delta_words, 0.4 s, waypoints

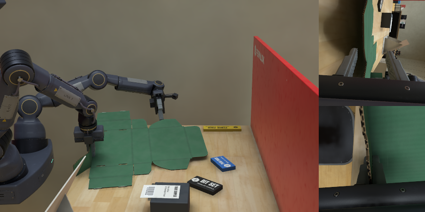R -295 610 1391, -3 97 24, 100 1 8, 3. L -13 540 1667, 8 29 -95, -5 -95 -29, 50. Base. Camera 649, -1 29 96, 100 4 0

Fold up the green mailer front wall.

R left 1 down 3 tipaway 3 close 2 L down 1 near 1 tipaway 0 B500500500
